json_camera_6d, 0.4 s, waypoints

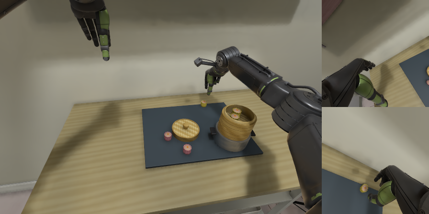R 231 -87 769, -1 80 60, 4 -60 80, 24, tips 15 20 125, 15 74 125, 6 43 74, -10 40 66, -22 39 59. L -150 -159 425, 0 80 61, 26 58 -77, 96, tips 15 12 123, 21 -106 124, 4 -106 125, -13 -107 122, -28 -104 102. Base. Camera 519, 0 -79 -61
{"right": {"position": [0.231, -0.087, 0.769], "rotation": [-0.999, -0.030, 0.023, 0.036, -0.596, 0.802], "gripper": 0.024, "thumb": [0.015, 0.020, 0.125], "index": [0.015, 0.074, 0.125], "middle": [0.006, 0.043, 0.074], "ring": [-0.010, 0.040, 0.066], "little": [-0.022, 0.039, 0.059]}, "left": {"position": [-0.150, -0.159, 0.425], "rotation": [0.964, -0.159, 0.211, 0.264, 0.584, -0.767], "gripper": 0.096, "thumb": [0.015, 0.012, 0.123], "index": [0.021, -0.106, 0.124], "middle": [0.004, -0.106, 0.125], "ring": [-0.013, -0.107, 0.122], "little": [-0.028, -0.104, 0.102]}, "base": [0.000, 0.000, 0.000]}

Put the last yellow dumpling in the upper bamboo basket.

{"right": {"position": [0.231, -0.041, 0.818], "rotation": [-0.997, -0.043, 0.064, 0.077, -0.602, 0.795], "gripper": 0.024, "thumb": [0.015, 0.020, 0.125], "index": [0.015, 0.074, 0.125], "middle": [0.006, 0.044, 0.074], "ring": [-0.010, 0.040, 0.066], "little": [-0.021, 0.039, 0.059]}, "left": {"position": [-0.149, -0.159, 0.424], "rotation": [0.964, -0.159, 0.211, 0.264, 0.584, -0.768], "gripper": 0.096, "thumb": [0.015, 0.012, 0.123], "index": [0.021, -0.106, 0.124], "middle": [0.004, -0.106, 0.125], "ring": [-0.013, -0.107, 0.122], "little": [-0.028, -0.104, 0.102]}, "base": [0.000, 0.000, 0.000]}
